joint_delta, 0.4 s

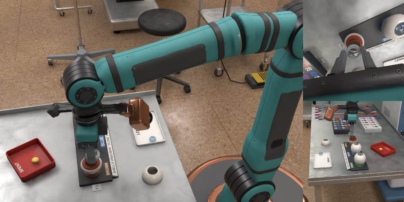R joints 18 -7 108 0 79 -167, 560 -161 950, 0 0 -100, -52 -85 0, 36. Camera 807 457 1655, -45 -64 -63, -82 57 1

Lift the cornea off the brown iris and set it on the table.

R431446587499468501497
